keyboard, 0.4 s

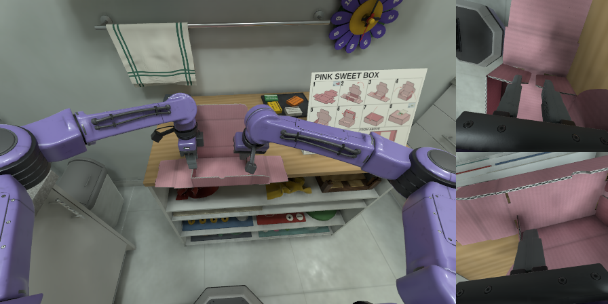R 50 502 419, -16 93 32, -99 -14 -9, 0. L -120 523 410, 1 100 -6, -8 6 100, 33. Base. Camera 1441, 0 76 65, 100 0 0

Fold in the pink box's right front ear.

R> d48 f14 s64 k5 j1 L> z2
